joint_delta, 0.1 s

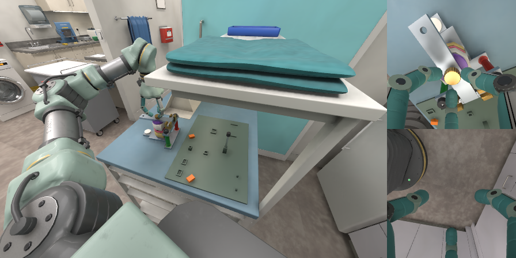R joints 85 103 -78 139 -122 115 -90, 233 -440 57, 0 0 -100, -3 -100 0, 70, tips 0 -43 147, 38 22 147, -37 21 147. L joints 107 74 -88 98 -135 138 -7, 416 473 151, 0 0 -100, 94 35 0, 30, tips 0 23 147, 20 -11 147, -20 -12 146. Torso joints 307. Base. Head 34 40. Camera 94 48 482, 63 43 -65, 56 -83 0

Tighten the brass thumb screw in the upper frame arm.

R500500500500500500500499t500500500i499500499m500500500 L456498557499468532839499t500500500i500500500m500500500 B500500500
